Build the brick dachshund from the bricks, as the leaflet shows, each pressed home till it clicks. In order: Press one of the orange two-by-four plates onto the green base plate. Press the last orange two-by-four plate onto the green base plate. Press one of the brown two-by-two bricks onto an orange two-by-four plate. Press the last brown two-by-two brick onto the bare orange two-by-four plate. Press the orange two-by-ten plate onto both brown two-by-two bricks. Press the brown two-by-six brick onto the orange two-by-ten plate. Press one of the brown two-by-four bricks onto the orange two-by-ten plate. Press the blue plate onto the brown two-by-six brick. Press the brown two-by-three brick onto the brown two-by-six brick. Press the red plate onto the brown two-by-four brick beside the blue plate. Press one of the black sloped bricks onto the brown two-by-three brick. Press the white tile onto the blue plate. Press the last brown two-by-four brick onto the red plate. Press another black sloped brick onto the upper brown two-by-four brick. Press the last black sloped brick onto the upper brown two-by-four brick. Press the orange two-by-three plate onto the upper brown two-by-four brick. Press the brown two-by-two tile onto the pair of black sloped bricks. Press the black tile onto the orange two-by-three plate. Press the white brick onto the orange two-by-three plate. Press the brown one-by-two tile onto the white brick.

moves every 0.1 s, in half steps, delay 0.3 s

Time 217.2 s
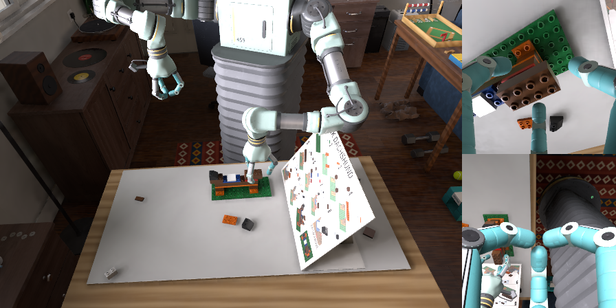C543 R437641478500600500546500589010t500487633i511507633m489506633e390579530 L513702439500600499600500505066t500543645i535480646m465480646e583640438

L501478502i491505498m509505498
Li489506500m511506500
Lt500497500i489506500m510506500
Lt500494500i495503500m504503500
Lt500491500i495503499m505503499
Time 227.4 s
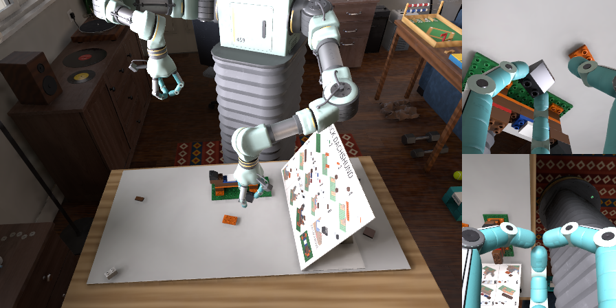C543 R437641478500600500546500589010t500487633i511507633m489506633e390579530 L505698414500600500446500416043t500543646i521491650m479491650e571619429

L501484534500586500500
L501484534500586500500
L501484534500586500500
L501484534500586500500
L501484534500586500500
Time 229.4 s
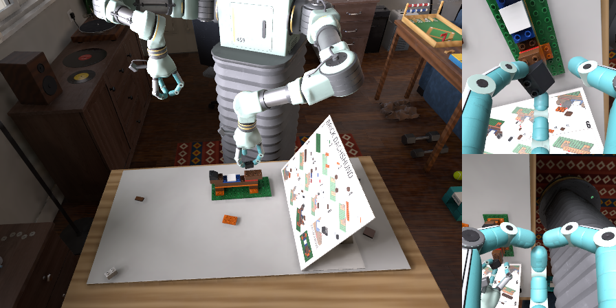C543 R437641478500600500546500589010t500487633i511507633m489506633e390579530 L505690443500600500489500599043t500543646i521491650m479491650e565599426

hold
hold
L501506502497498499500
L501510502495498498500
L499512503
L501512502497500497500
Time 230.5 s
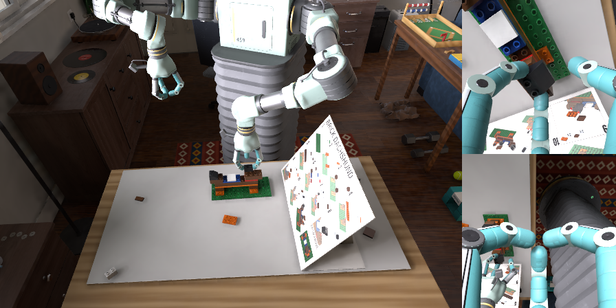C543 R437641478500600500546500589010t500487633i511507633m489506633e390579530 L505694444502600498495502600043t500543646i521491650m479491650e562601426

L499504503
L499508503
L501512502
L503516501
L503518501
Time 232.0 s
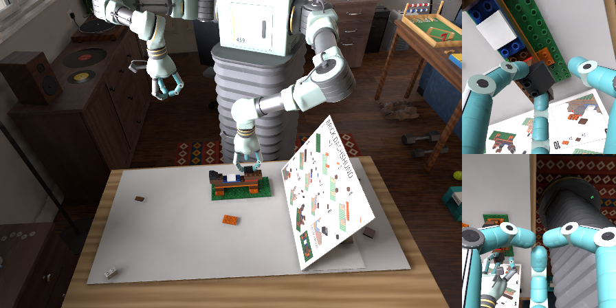C543 R437641478500600500546500589010t500487633i511507633m489506633e390579530 L505696443502600498495502600043t500543646i521491650m478491651e561602426

L501500502
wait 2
Li509495500m491495500
Li508495500m492495500
Li508496499m492496499
Li507495499m493495499
Li506495498m495495498
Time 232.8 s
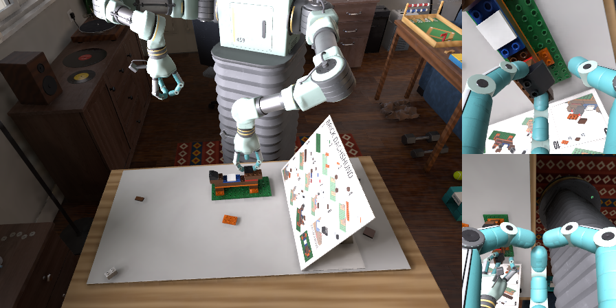C543 R437641478500600500546500589010t500487633i511507633m489506633e390579530 L505696444502600498495502600048t500543646i524489650m475489650e561602426

Li505495498m496495498
Lm498497498
Li501498499
Lm499499499
Li500499499
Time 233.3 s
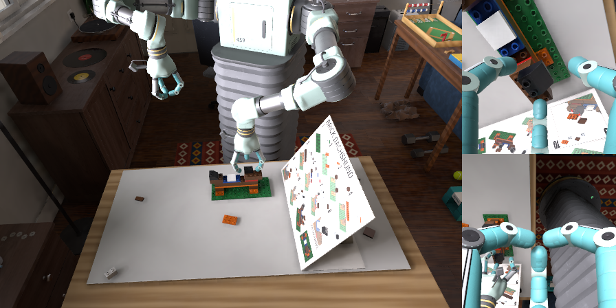C543 R437641478500600500546500589010t500487633i511507633m489506633e390579530 L505696444502600498495503600063t500543646i534482648m467482648e561602426

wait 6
L503478501i503498499m497498499
L503450501
L507412497
L517390495501500502500m499499499
L527370491
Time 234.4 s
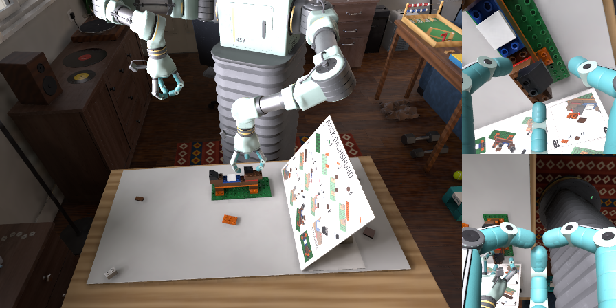C543 R437641478500600500546500589010t500487633i511507633m489506633e390579530 L505693444502600498495502600068t500543646i536479646m464479646e562600426

L534362488503500501500
L537358484503500501500
L537360484503500501500
L533370486503500501500
L530384489
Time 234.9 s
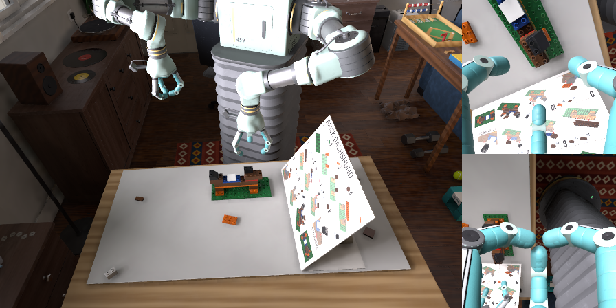C543 R437641478500600500546500589010t500487633i511507633m489506633e390579530 L511664441501600499495502600070t500543646i537479646m463479645e572582427

L527404491503500501500
L523420492
L518442492
L515462494
L510482498
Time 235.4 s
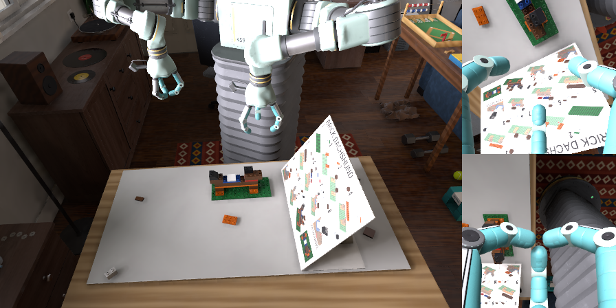C543 R437641478500600500546500589010t500487633i511507633m489506633e390579530 L516642438500600500495500600070t500543646i537479646m463479645e584568432

hold
hold
hold
hold
B500500508
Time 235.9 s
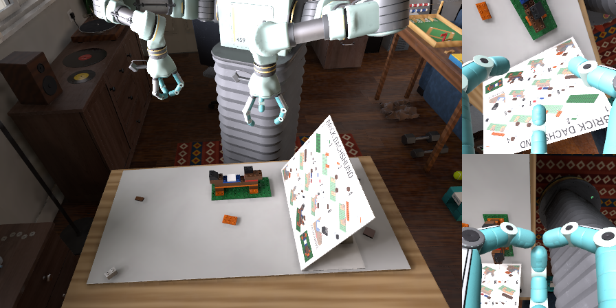C543 R437641478500600500546500589010t500487633i511507633m489506633e390579530 L518638437500600500495500600070t500543646i537479646m463479645e587565434

B500500522
B500500539
B500500554
B500500566
B500500574
B500500577
B500500576
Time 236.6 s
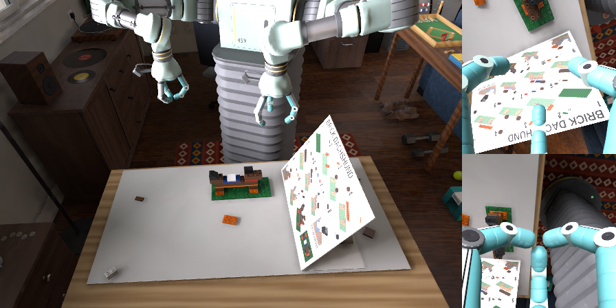C543 R448641467500600500533500594010t500487633i511507633m489506633e394579512 L533638437500600500481500598070t500543646i537479646m463479645e602565443

B500500572
B500500563
B500500551
B500500535
B500500519
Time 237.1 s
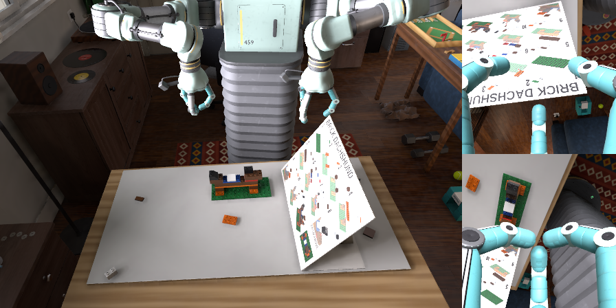C543 R470640451500600500511500599010t500487633i511507633m489506633e408579480 L560638442500600500459500591070t500543646i537479646m463479645e627565466

hold
hold
hold
hold
hold
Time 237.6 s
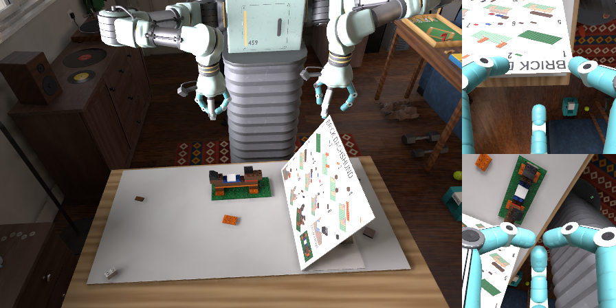C543 R479640447500600500502500600010t500487633i511507633m489506633e413579472 L569638446500600500451500587070t500543646i537479646m463479645e632565473

hold
R499496524 L525504507500476500500
R498488546 L549508512500450500500
R496482573 L568512517500426500500
R497478586 L572516517500416500500
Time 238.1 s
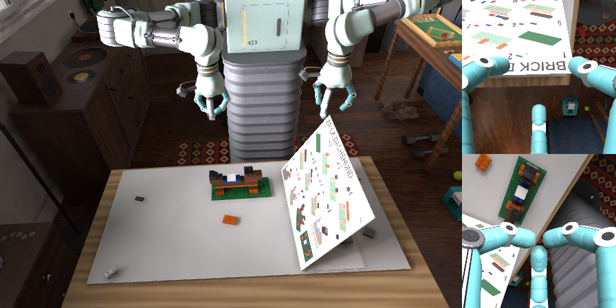C543 R479641447500600500502500600010t500487633i511507633m489506633e413579473 L569638446500600500451500587070t500543646i537479646m463479645e633565473

R497482584 L571520518500412500500
R498490572 L565522516500412500500
R497502554 L560524514500412500500
R499510538 L556526513499412498500
R498512520 L553530512499412498500
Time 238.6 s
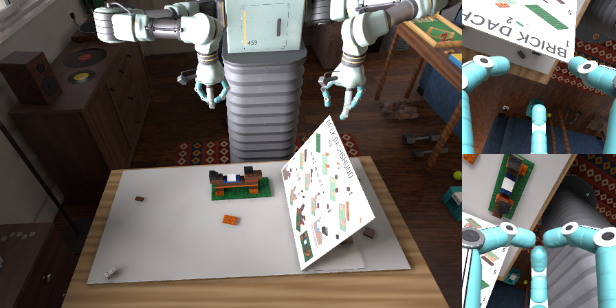C543 R478636462500600500502500600010t500487633i511507633m489506633e409577476 L584641449499600500410499544070t500543646i537479646m463479645e644570482

R500508511500500500500 L549534512499412498500
L545538514500412500500
L540540513500412500500e524526525
L536542513500414500500
R499502503 L529546512500414500500
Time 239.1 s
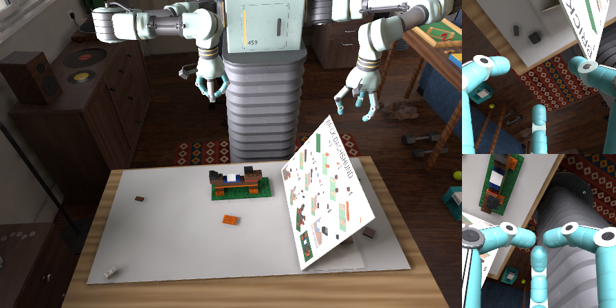C543 R478638467500600500502500600010t500487633i511507633m489506633e409578477 L594646450500600500401500489070t500543646i537479646m463479645e652577489

L524550510500412500500
L517552510500412500500
L515552509500412500500
L510554509499412498500
L506554508499412498500
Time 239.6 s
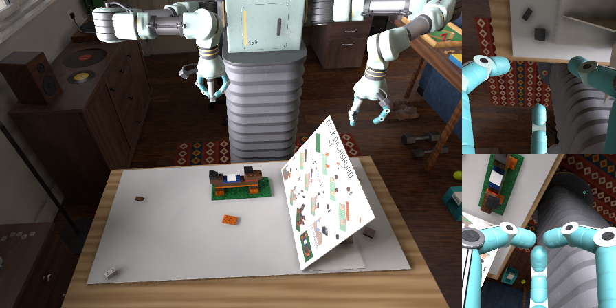C543 R478638467500600500502500600010t500487633i511507633m489506633e409578477 L601655452500600500426500432070t500543646i537479646m463479645e656584493

L503556507500412500500
L501556508500412500500
L499556507500412500500e500530496
L497558508500412500500e496528491
L496558506500412500500
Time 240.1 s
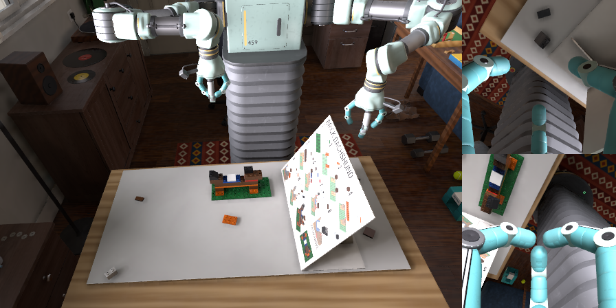C543 R478638467500600500502500600010t500487633i511507633m489506633e409578477 L603666453500600500481500402070t500543646i537479646m463479645e658592494

L494560507500412500500
L494560507499412498500
L493562505499412498500
L493564505500412500500
L492566506498412501500
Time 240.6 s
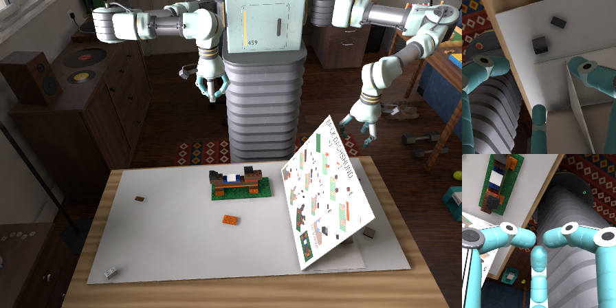C543 R478638467500600500502500600010t500487633i511507633m489506633e409578477 L602678454500600501542501409070t500543646i537479646m463479645e657600493

L492568506498412501500
L492572506498412501500e488544492
L493576505500412500500
L493578505500416500500
L493578505500424500500
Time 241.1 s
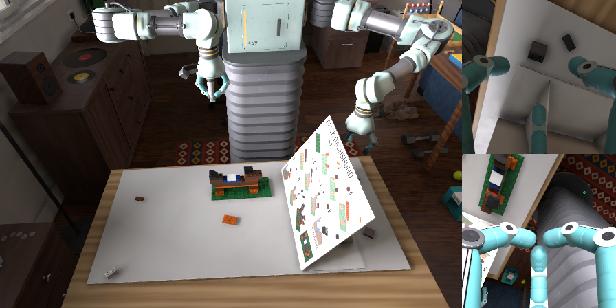C543 R478638467500600500502500600010t500487633i511507633m489506633e409578477 L601693455500600500591500458070t500543646i537479646m463479645e655610492

L496566502500446500500
L499554503500468500500
L499532503
hold
L499504503
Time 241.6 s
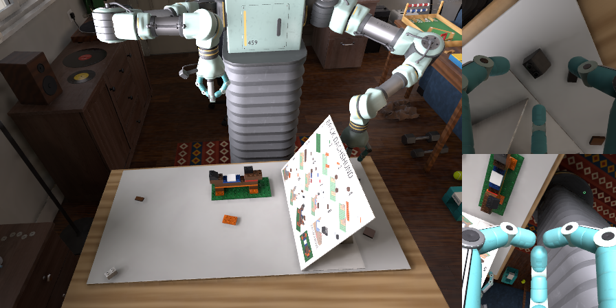C543 R478638467500600500502500600010t500487633i511507633m489506633e409578477 L600708455500600501600500505070t500543646i537479646m463479645e652620491

hold
hold
hold
L503516501
L504530500499500498500
L504538500
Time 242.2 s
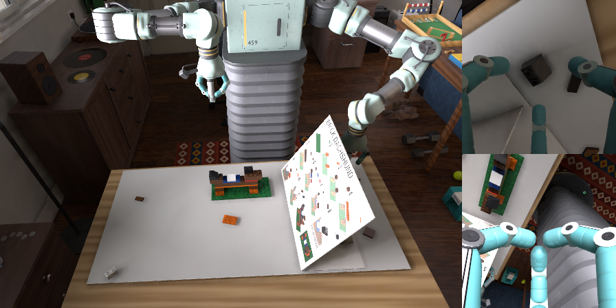C543 R478638467500600500502500600010t500487633i511507633m489506633e409578477 L600710455500600501600500506070t500543646i537479646m463479645e652621491

L502534499
L500528500
L498520501
L499512503
hold
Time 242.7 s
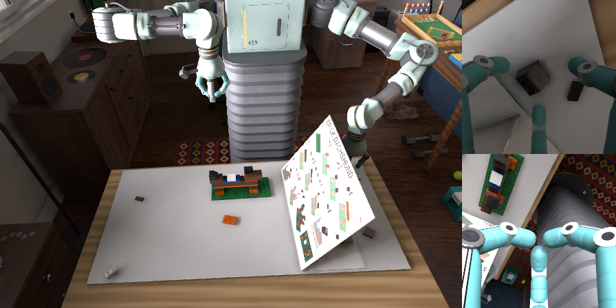C543 R478638467500600500502500600010t500487633i511507633m489506633e409578477 L601716455500600500600500506070t500543646i537479646m463479645e651624491

hold
L499502503
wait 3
Li491505501m508505501
Li494504503m506503503
Li494504503m506503503
Li494504502m506504502
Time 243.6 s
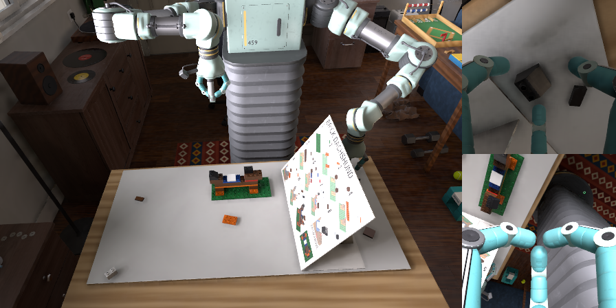C543 R478638467500600500502500600010t500487633i511507633m489506633e409578477 L601717455500600500600500506067t500543646i535480646m464479646e650625491

Li493504502m506504502
Li492504500m507504501
Li490505499m509505500
Li489506498m510506498
Li490506498m511506498
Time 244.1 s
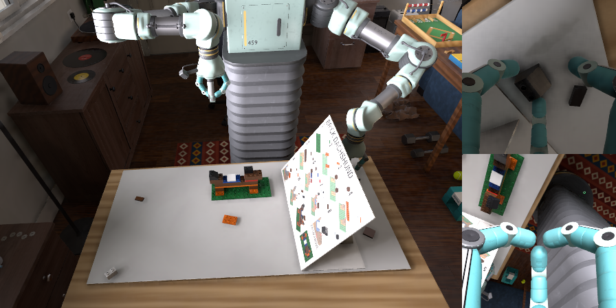C543 R478638467500600500502500600010t500487633i511507633m489506633e409578477 L601717455500600500600500506054t500543646i526485650m473484649e650625491

Li489505498m512505498
Li488503497
Lm511502497
hold
hold
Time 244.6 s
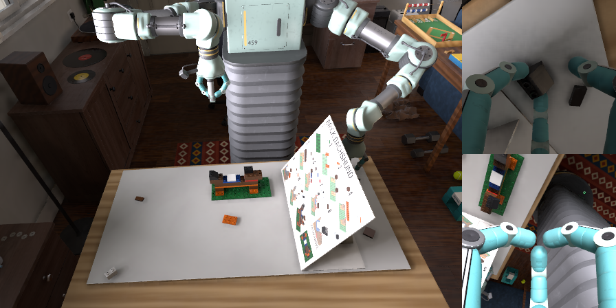C543 R478638467500600500502500600010t500487633i511507633m489506633e409578477 L601717455500600500600500506043t500543646i521491650m478490650e650625491

L501474502
L501444502
L497400499e520440500
L496374500e522428501
L490352498500502500500e522416500
L488342498500504500500
L483336496500508500500
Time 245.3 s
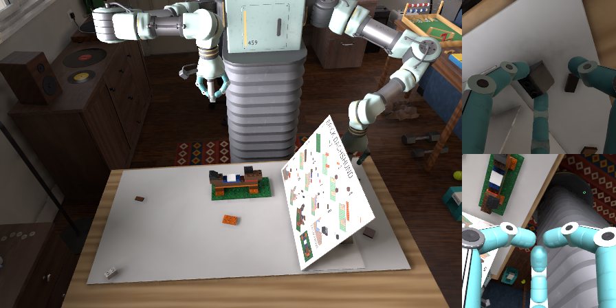C543 R478638467500600500502500600010t500487633i511507633m489506633e409578477 L600701455500600500600500506043t500543646i521491650m478490650e653618492

L478336494500512500500
L473338492500516500500
L463338490500520500500
L449344487502524499500
L430356484502530499500e452414438
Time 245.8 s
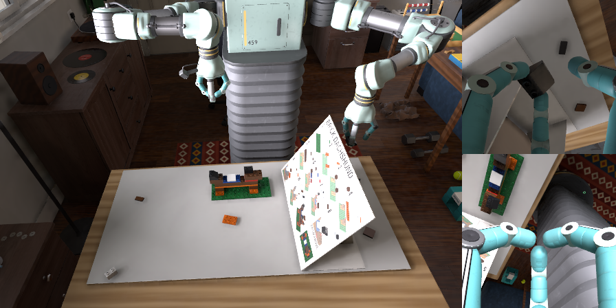C543 R478638467500600500502500600010t500487633i511507633m489506633e409578477 L597670454500600499600500500043t500543646i521491650m478490650e656602491

L401390477502536499500
L375430471500542500500
L356484468500548500500
L349528466500552500500
L350562468500558500500
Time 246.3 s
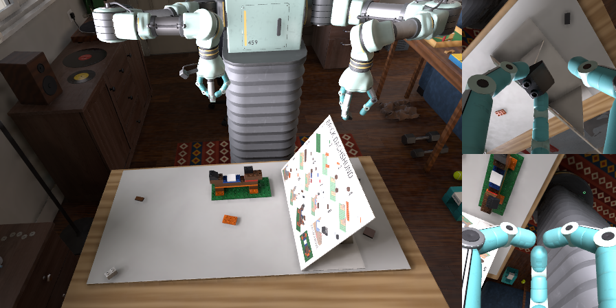C543 R478638467500600500502500600010t500487633i511507633m489506633e409578477 L582643450500600500598500478043t500543646i521491650m478490650e645586478

L355580470501564502500
L359588471499570503500
L364592471499574503500
L365592473498576501500
L365594473498576501500
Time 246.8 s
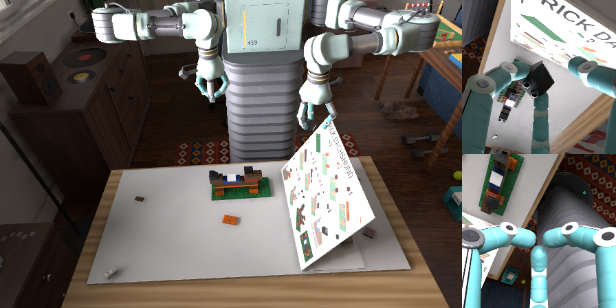C543 R478638467500600500502500600010t500487633i511507633m489506633e409578477 L551653443501600501580500440043t500543646i521491650m478490650e619591458

L366592470498576501500
L368592471499574503500
L377588472499568503500
L392584476499560503500
L423580483498544501500
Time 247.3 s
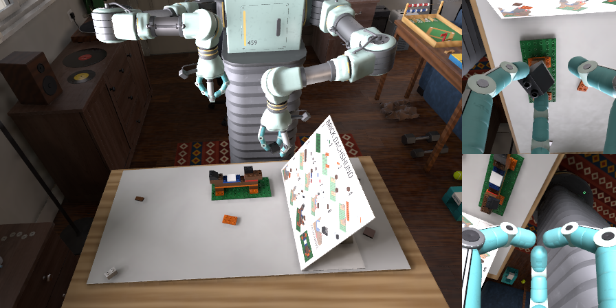C543 R478638467500600500502500600010t500487633i511507633m489506633e409578477 L519674436500600501532500405043t500543646i521491650m478490650e590601450

L454576489498530501500
L481566495
L496552500
L501532502498502501500
hold
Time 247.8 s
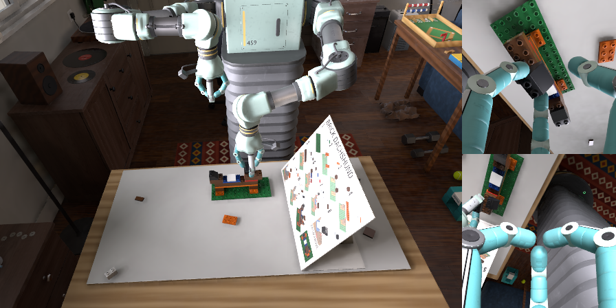C543 R478638467500600500502500600010t500487633i511507633m489506633e409578476 L506689434500600501506501400043t500543646i521491650m478490650e571611450

hold
hold
hold
hold
hold
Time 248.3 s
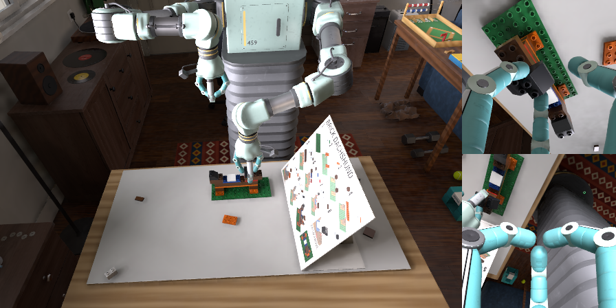C543 R478638467500600500502500600010t500487633i511507633m489506633e409578477 L505692433500600500505500400043t500543646i521491650m478490650e570613451

hold
L505500502
hold
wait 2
L503506501501500502500
L505510502502502504500
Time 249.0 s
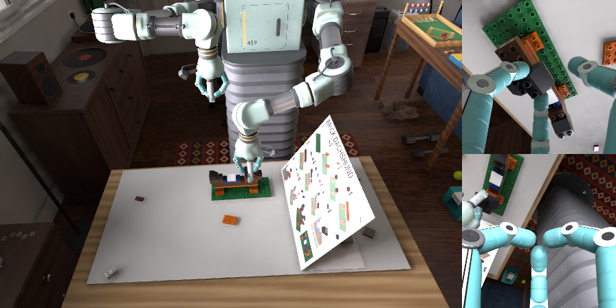C543 R478638467500600500502500600010t500487633i511507633m489506633e409578477 L506692433500600500505500400043t500543646i521491650m478490650e571613451

L503514503
L504512505
L502510506
L502510506
hold
L502508504
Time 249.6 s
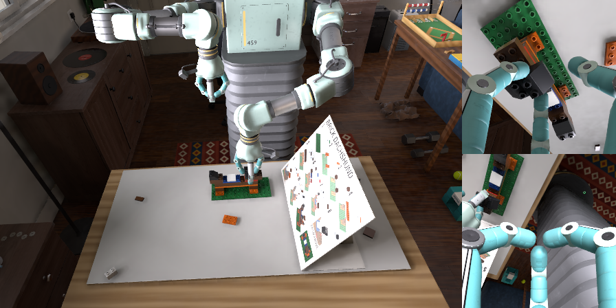C543 R478638467500600500502500600010t500487633i511507633m489506633e409578477 L506694434499600501504501400043t500543646i521491650m478490650e572615451

hold
L500504504
L502506504
L502512504
L503516501
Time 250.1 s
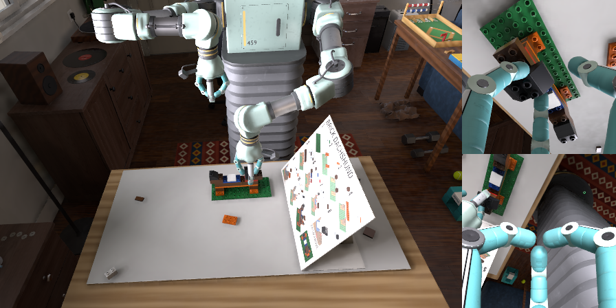C543 R478638467500600500502500600010t500487633i511507633m489506633e409578477 L506695434499600501504501400043t500543646i521492650m478490650e572615451

L503520501
hold
hold
L503506501
L503498501
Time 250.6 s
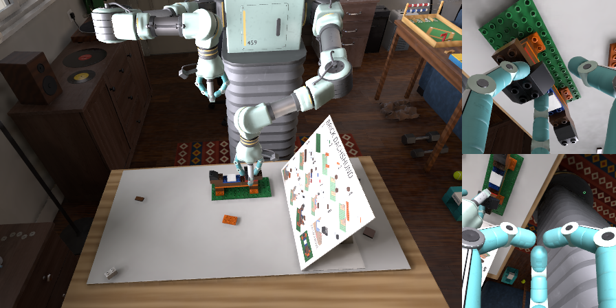C543 R478638467500600500502500600010t500487633i511507633m489506633e409578477 L506697434499600501504501400043t500543646i521492649m478491650e571616451

hold
L503498501
hold
hold
hold
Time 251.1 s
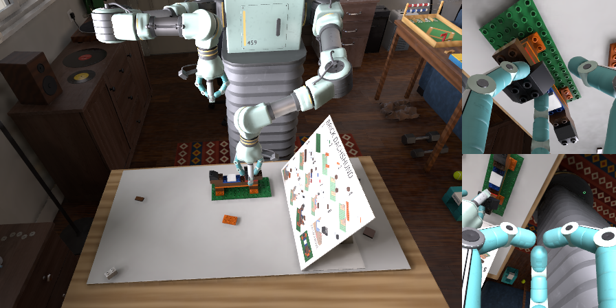C543 R478638467500600500502500600010t500487633i511507633m489506633e409578477 L506696434499600501504501400043t500543646i521492650m478491650e571616451

hold
Li509495500m491495500
Li507496499m492495500
Lm492496499
Li507495499m493495499
Li506494499m494495498
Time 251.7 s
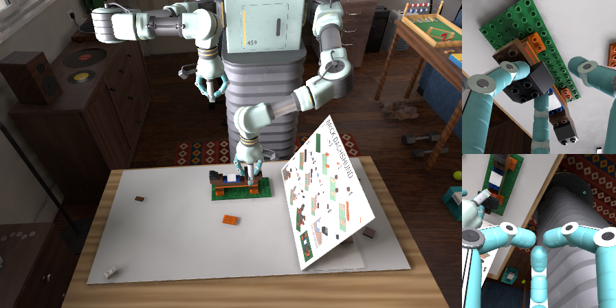C543 R478638467500600500502500600010t500487633i511507633m489506633e409578477 L506696434499600501504501400050t500543646i525489649m473488650e571616451

Li506494498m496495498
Li504495498m499497498
hold
Lm500499499
hold
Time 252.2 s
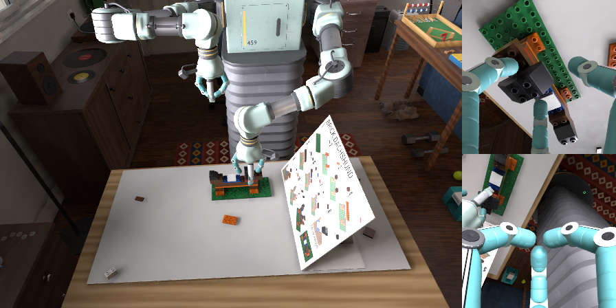C543 R478638467500600500502500600010t500487633i511507633m489506633e409578477 L506696434499600501504501400063t500543646i533482647m466481648e571616451

hold
R505520485500494500500t500491500i507504500m493504500 L502472504i503498499m497498499
R509542466500486500500t500483501i514508500m485509500 L503442503
R514570442500472500500t500483501i515508500m485509500 L516402502500502500500
R518588425498462501500t500489501 L536382504500504500500
R520604413498452501500i505503500 L570376507500506500500
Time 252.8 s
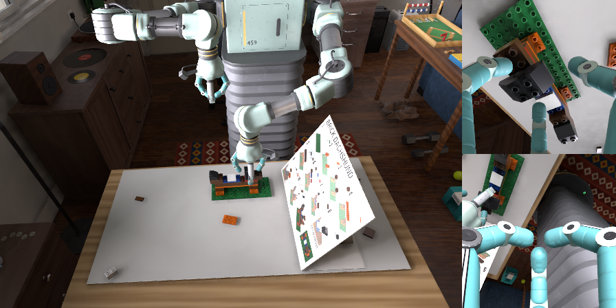C543 R478641464500600500498500600032t500475633i520512633m480512633e409579476 L506691434499600500504501400068t500543646i536479646m464479646e572613451

R521614406498444501500m498501500 L601384512500508500500
R521618402500436500500t500500499 L629400513500508500500
R522618399498432501500 L644416513502508499500
R522618399497430499500 L651424514502510499500
R522618399497428499500 L653428513502510499500
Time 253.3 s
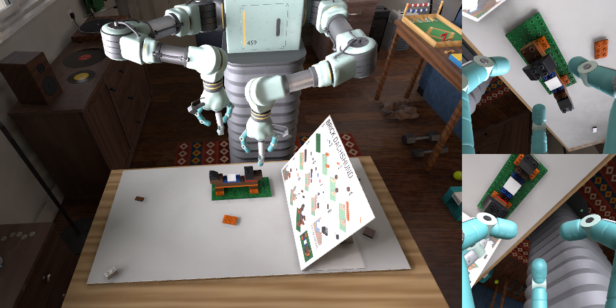C543 R481661447500600501466499594048t500467634i527516633m473516633e416589468 L520669435498600500500500400069t500543646i537479646m463479646e589596449

R520620398497428499500 L653428513499510498500
R520618398497428499500 L651430514499510498500
R521618400497432499500 L651430514499512498500
R520614403497436499500 L652430516502512499500
R519606412497446499500 L651430514502512499500
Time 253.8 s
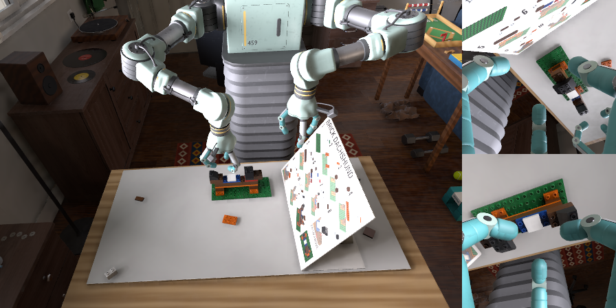C543 R485688423500600501421499561048t500468633i527516633m473516633e429602460 L555651436499600500493500400069t500543646i537479646m463479646e618584459

R517596421497454499500 L651430514502510499500
R513584438499466498500 L651428512499510498500
R510574452499474498500 L651428514499510498500
R505560472497484499500 L650428515499510498500
R501546487 L650430515501510497500
